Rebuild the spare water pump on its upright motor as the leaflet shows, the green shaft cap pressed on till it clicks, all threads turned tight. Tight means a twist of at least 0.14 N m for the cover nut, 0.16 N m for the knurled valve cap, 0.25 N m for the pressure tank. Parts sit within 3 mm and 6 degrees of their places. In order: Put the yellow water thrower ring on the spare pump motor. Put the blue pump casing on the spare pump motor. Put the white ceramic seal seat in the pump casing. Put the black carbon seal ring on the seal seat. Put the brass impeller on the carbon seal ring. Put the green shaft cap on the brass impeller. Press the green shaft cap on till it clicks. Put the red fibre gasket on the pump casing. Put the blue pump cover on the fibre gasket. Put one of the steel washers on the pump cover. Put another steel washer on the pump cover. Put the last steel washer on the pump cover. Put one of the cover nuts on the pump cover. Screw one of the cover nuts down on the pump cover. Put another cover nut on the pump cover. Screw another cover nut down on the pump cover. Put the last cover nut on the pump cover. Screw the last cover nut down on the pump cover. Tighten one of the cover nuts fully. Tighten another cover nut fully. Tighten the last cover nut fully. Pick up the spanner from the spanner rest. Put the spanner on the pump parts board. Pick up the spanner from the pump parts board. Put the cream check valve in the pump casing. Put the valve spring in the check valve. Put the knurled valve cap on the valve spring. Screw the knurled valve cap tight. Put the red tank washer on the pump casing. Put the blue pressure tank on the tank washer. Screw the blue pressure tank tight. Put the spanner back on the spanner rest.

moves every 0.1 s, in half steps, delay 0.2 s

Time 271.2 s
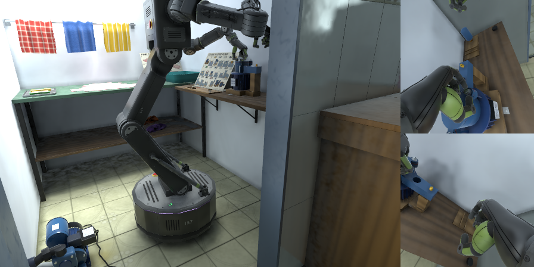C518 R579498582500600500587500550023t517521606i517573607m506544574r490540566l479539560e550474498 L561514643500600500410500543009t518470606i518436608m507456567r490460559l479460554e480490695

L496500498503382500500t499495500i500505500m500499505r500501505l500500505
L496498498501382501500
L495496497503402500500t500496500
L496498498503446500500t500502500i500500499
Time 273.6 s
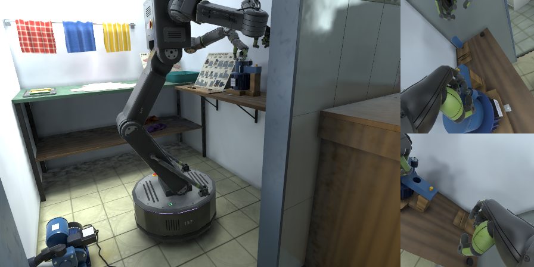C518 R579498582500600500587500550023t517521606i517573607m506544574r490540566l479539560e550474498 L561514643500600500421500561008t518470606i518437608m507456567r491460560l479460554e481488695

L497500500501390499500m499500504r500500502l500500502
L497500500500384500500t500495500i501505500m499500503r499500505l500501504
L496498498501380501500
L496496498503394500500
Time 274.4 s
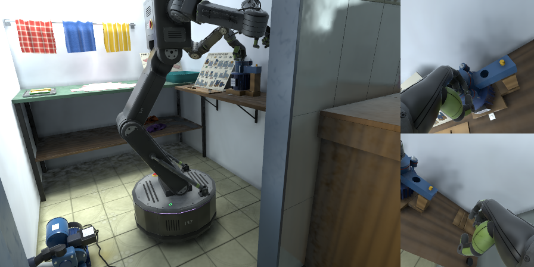C518 R580498582500600500587500550023t517521606i517573607m506544574r490540566l479539560e550474498 L561514642501600499418500443004t517467606i518440607m506456574r490460566l478461559e491496681

L497500503500616503500t501494498i501507498m500500497r500500497
L499498501499618501500t500494498m500500497r500500497l501499498
L500498500497612500500m500500497l501500498e475462544
L500498500497606500500i501507497m500500497r500500497l500500498
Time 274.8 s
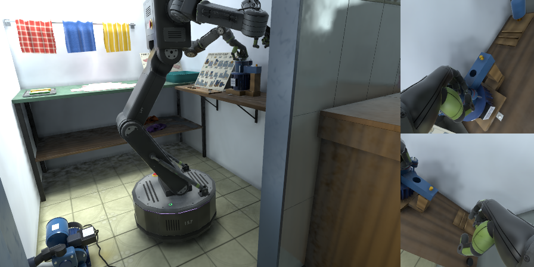C518 R579498582500600500587500550023t517521606i517573607m506544574r490540566l479539560e550474498 L561514642499600501403499526001t518465605i519442607m506456569r490460562l479460556e482491693

L499498501497604500500t500494497m500500497r500499497l500500498
L500498500497604500500m500500497l500500498
L500498500497608500500m500500497r500499497l500499498
L500498500497614500500
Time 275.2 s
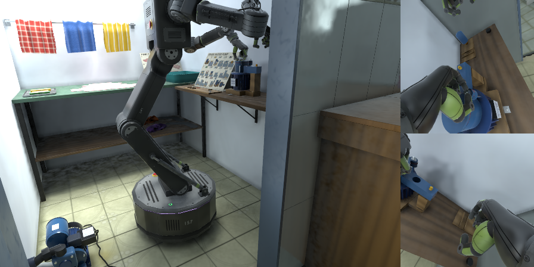C518 R579498582500600500587500550023t517521606i517573607m506544574r490540566l479539560e550474498 L561515642500600501440499580001t518465605i518442607m506456566r490460559l479460553e484485695

L499498499497588500500m500499498r500499498l500499499
L499496499497542500500
L499496501499512501500
Lr500499499l500499499
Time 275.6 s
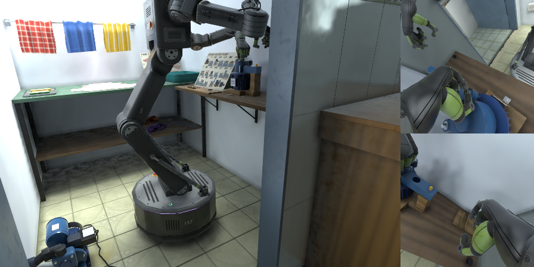C518 R580498582500600500587500550023t517521606i517573607m506544574r490540566l479539560e550474498 L561515642500600500494500600001t518465605i518442607m506455563r490459557l478459552e494482688

hold
Lt499495498
L499498501500502500500t500498499i501503499
Lt500501500i500499500r500501500l500501501
L497498503500472500500t500502500i499498500
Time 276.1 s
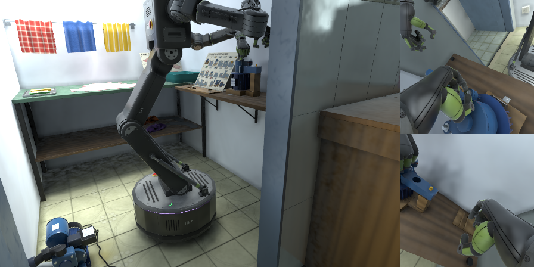C518 R579498582500600500587500550023t517521606i517573607m506544574r490540566l479539560e550474498 L561515642500600500496500600002t518465606i518442607m506455563r490458556l478458551e494481688

L497498503500426500500t500504500i499496500
L496500504500396500500t500504500
L493498501500392500500t500502500e443534524
L494498500500392500500i500498500m500501502r500500502l501500501e460542503
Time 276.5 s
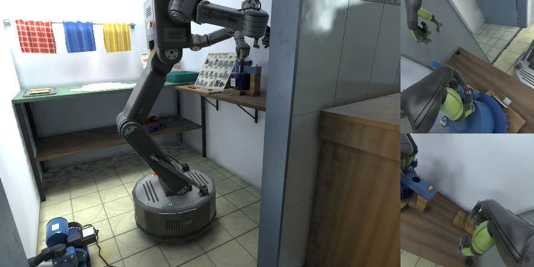C518 R580498582500600500587500550023t517521606i517573607m506544574r490540566l479539560e550474498 L562515642500600500462500592006t518468606i518439607m506455563r490459556l478459552e486484694

L497498500500392500500m500501503r500500503l501501502
L497498500501390499500m500501504r500500503l500500502
L494498500501386499500t500501500m500500506r500500504l500500503e519528467
L496498498501384499500t499496501i500505500m500500508r500501507l501501506
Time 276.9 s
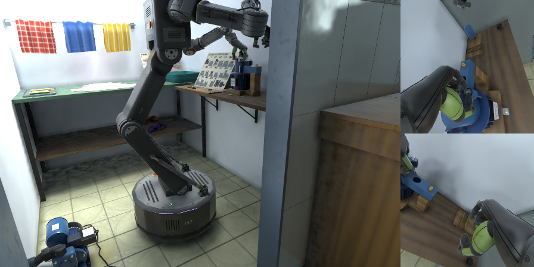C518 R579498582500600500587500550023t517521606i517573607m506544574r490540566l479539560e550474498 L561514643500600500407500537008t518470606i518436608m506456565r490459558l478460553e480491694

L496498498503382500500m500500507
L496498498503394500500
L496498498501436501500t500501500i500501500l500500501
L497500500501490501500t501499498i501502498m500500499
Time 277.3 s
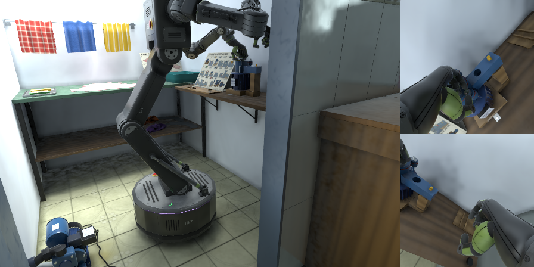C518 R579498582500600500587500550023t517521606i517573607m506544574r490540566l479539560e550474498 L560514643501600499411500455004t517467607i518440608m506457573r490460565l479461559e490497681

L499500501501552501500t501496497i501505497m500500497r500500497l500500497
L498500504500598503500t501494497i501507497
L498498504500616503500m500500497
L499498501500618500500t500494498i501507498m500500497r500500497l501499498
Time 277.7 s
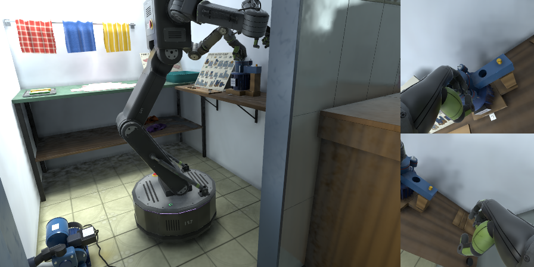C518 R580498582500600500587500550023t517521606i517573607m506544574r490540566l479539560e550474498 L561515642500600500407500463002t518466605i519441607m506457572r491460564l479461558e486496686

L500498500497612500500m500500497l501499498e475464544
L499498501497606500500t500494497m500500497r500500497l501499498
L499498501497604500500i501507497m500500497r499500497l500500498
L500498500497604500500t500494497m500500497l500500498
